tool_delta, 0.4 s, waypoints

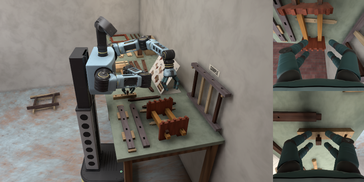R -72 937 1498, -4 98 18, -97 0 -22, 32, tips 18 -24 131, 19 24 131, -19 24 131, -19 -24 131. L 231 738 1221, 11 94 -33, 96 0 29, 52, tips 19 34 131, 19 -34 131, -19 -35 131, -19 34 131. Base. Camera 1010, 0 53 85, 100 0 0

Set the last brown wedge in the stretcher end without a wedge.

R503500516500499499499i500500500m500500500r500500500 L500500500500498500501t500500499m500500500r500500499 B500500500
